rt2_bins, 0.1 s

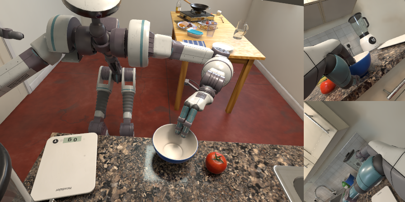R 607 -133 1268, 28 96 -8, 96 -27 11, 119, tips 21 -14 152, 30 130 154, 6 130 155. L 576 379 958, 56 -35 -75, -69 31 -65, 21, tips 21 -37 153, 30 -78 154, 6 -79 154. Camera 1022 256 1453, -77 1 -63, -3 100 5

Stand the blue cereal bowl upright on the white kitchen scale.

0 128 128 128 128 128 128 0 128 128 128 128 128 128 128 128 128 128 128 128 128 128 128 214 128 131 129 128 126 129 128 127 128
